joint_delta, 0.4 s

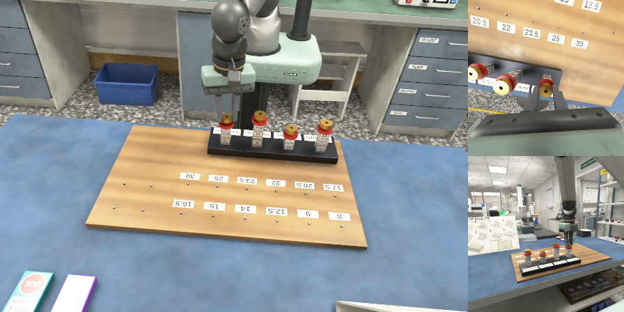R joints -32 36 -52 113 38 49 124, 499 -66 113, 0 0 -100, 28 -96 0, 25. Torso joints 505. Base. Camera 1186 -27 579, -76 -2 -65, -6 100 5

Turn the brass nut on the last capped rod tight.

R495504493500506503532475
